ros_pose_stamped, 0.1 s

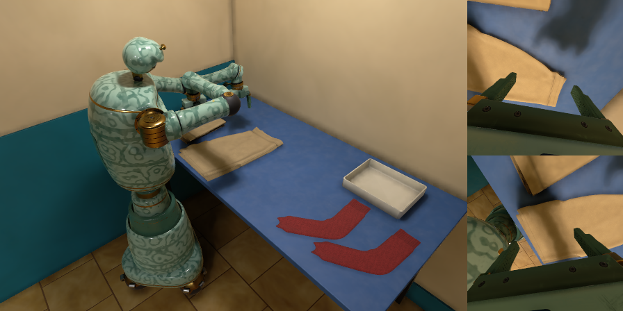R 313 89 991, -1 -1 -100, 100 7 -1, 110. L 583 150 954, 5 -16 -98, 98 21 2, 110. Base. Camera -27 -1219 1778, 30 74 -61, 92 -40 -4
right_pose: {position: {x: 0.3126, y: 0.0888, z: 0.9912}, orientation: {x: -0.681, y: -0.732, z: 0.005, w: 0.001}}
right_gripper: {position: 0.1098}
left_pose: {position: {x: 0.5826, y: 0.1496, z: 0.9537}, orientation: {x: 0.625, y: 0.776, z: -0.047, w: 0.073}}
left_gripper: {position: 0.1100}
base: {forward: 0.0000, left: 0.0000, turn_left: 0.000}

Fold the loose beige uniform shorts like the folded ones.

right_pose: {position: {x: 0.3131, y: 0.0870, z: 0.9913}, orientation: {x: -0.681, y: -0.732, z: 0.004, w: 0.003}}
left_pose: {position: {x: 0.5830, y: 0.1479, z: 0.9537}, orientation: {x: 0.625, y: 0.776, z: -0.047, w: 0.072}}
base: {forward: 0.0127, left: -0.0431, turn_left: 0.058}
